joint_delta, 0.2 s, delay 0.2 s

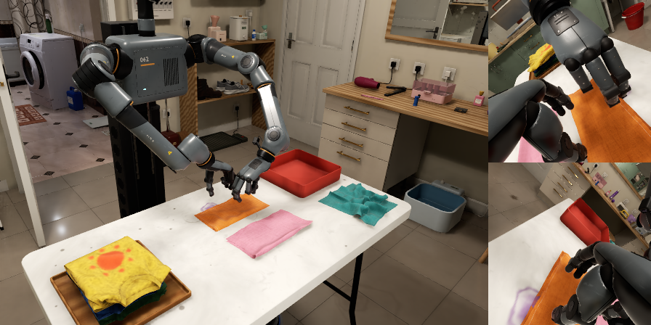R joints 84 49 -121 90 -12 18 78, 526 -35 81, 9 3 -100, 4 100 4, 60, tips 17 9 124, 27 85 125, 6 85 125, -13 41 67. L joints 85 27 -130 52 8 46 75, 614 5 84, -4 -4 -100, 1 100 -4, 60, tips 17 -9 123, 27 -85 125, 6 -86 125, -13 -41 66. Torso joints 668. Base. Camera 1385 -797 735, -63 65 -43, 70 71 4

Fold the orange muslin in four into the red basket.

R465454524438464516516502t500499500i500501500m500501500r500500500 L456458528429463507518502t500501500i500499500m500499500r500500499 B500500500
